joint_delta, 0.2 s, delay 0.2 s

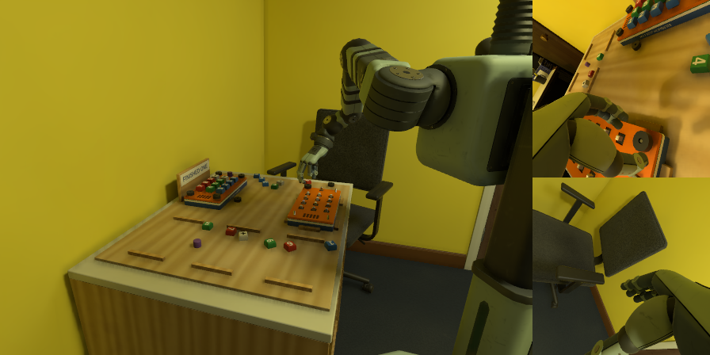R joints 142 53 50 130 66 11 -13, 460 -249 245, 0 0 -100, 100 -10 0, 81, tips 13 -10 103, 18 89 104, 3 90 105, -11 90 102. L joints 112 -11 15 79 56 -46 97, 490 218 78, 2 -1 -100, 44 -90 1, 43, tips 12 -13 104, 20 -69 105, 6 -67 105, -8 -34 55. Torso joints 710. Base. Camera -449 585 433, 92 -21 -33, -23 -97 0

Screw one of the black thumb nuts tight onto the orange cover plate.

L474506498453519455532488t500495500i500508500m500506500r500500499 B500500500
